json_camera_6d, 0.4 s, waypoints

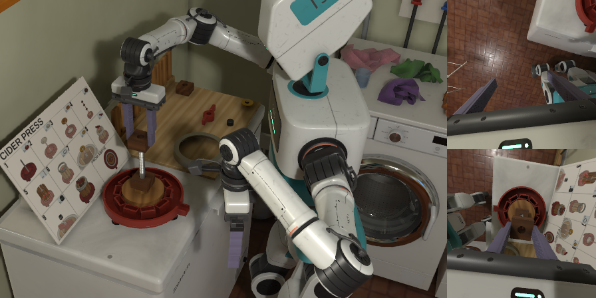R -220 -30 1619, -4 78 62, -93 -25 25, 51. L 18 198 1345, -5 78 62, -5 -62 78, 128. Base. Camera 1243, 5 -79 -62
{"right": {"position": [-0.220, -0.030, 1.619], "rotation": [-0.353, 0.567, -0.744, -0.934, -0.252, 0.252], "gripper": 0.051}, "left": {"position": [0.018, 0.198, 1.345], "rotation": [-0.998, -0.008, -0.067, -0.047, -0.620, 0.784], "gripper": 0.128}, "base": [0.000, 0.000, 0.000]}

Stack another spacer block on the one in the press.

{"right": {"position": [-0.222, 0.013, 1.653], "rotation": [-0.353, 0.563, -0.747, -0.934, -0.257, 0.248], "gripper": 0.041}, "left": {"position": [0.018, 0.198, 1.345], "rotation": [-0.998, -0.008, -0.067, -0.047, -0.620, 0.783], "gripper": 0.128}, "base": [0.000, 0.000, 0.000]}
